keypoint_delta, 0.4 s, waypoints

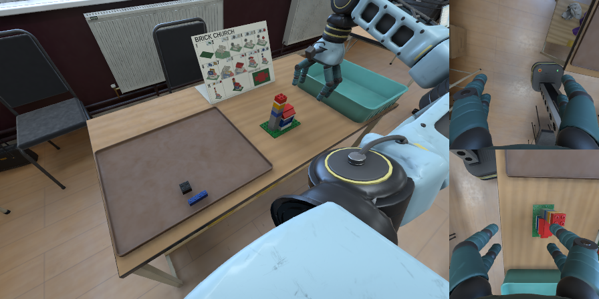R 269 311 513, -7 100 -4, -56 -1 83, 79, tips 19 -48 131, 19 47 131, -19 48 131, -19 -48 131. L -483 243 -65, 0 100 0, 72 0 70, 112, tips 19 66 131, 19 -66 131, -19 -66 131, -19 66 131. Head -44 50. Camera 558, 0 77 64, 100 0 0

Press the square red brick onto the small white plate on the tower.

done
